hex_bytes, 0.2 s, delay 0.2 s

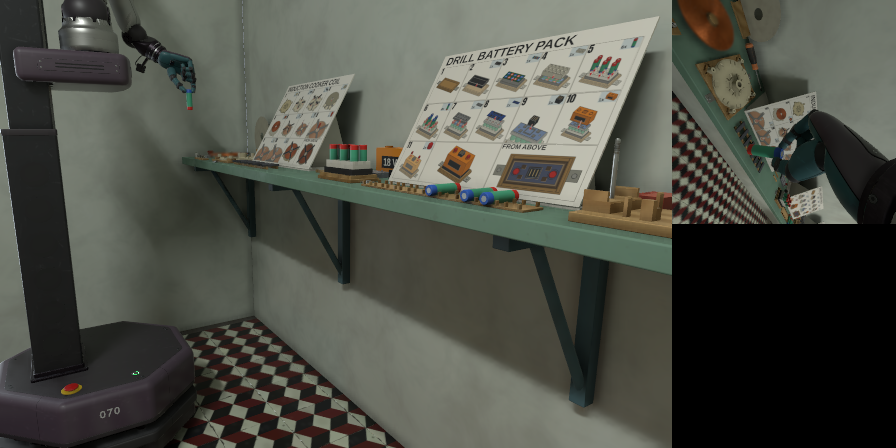R -481 -137 1582, 43 78 -46, 75 -3 66, 6, tips 16 31 125, 16 60 126, 6 45 64, -10 42 57, -22 41 52. Base. Camera 907, 0 19 98, 100 0 0

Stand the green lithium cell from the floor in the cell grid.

7FC7FA800800800800FFF8008008008008008008008008008008008008008008007F4576806
